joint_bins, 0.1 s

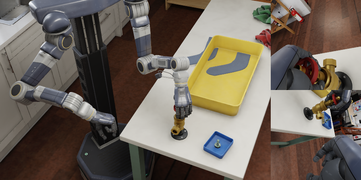R joints 71 57 -85 101 80 -64 -64, 480 -216 176, 33 -6 -94, 19 98 0, 15, tips 15 26 124, 15 68 126, 7 43 74, -10 40 66, -21 39 60. L joints -11 25 12 94 14 -87 -30, 530 129 144, -1 1 -100, -85 52 1, 20, tips 16 -31 122, 22 -66 124, 4 -66 124, -13 -63 122, -27 -65 109. Torso joints 676. Base. Camera 1486 -619 1405, -65 36 -67, 54 84 -7

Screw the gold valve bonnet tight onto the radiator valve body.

128 128 128 128 128 128 128 39 128 128 128 128 128 128 128 128 128 128 128 128 128 128 128 136 141 127 108 144 110 86 14 128 127 128 128 128 128 128 128 128 128 128 128 128 128 128 128 128 128 128
